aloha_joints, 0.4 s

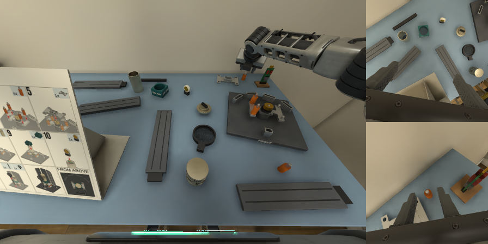R joints 93 29 -102 54 60 -62 67, 709 -320 70, 58 -34 -74, -50 -86 0, 42. L joints 135 38 -98 75 121 -103 -3, 464 197 361, 18 -18 -97, -71 -70 0, 110. Torso joints 295. Base. Head 0 50. Camera 117 0 363, 64 0 -77, 0 -100 0
[2.355, 0.660, -1.716, 1.303, 2.117, -1.789, -0.056, 1.00, 1.619, 0.501, -1.777, 0.934, 1.050, -1.076, 1.161, 0.38, 0.295, 0.000, 0.000, 0.000, 0.001, 0.872]

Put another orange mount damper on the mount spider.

[2.355, 0.660, -1.716, 1.304, 2.117, -1.789, -0.056, 1.00, 1.547, 0.450, -1.767, 0.808, 1.035, -0.992, 1.133, 0.38, 0.295, 0.000, 0.000, 0.000, 0.001, 0.872]
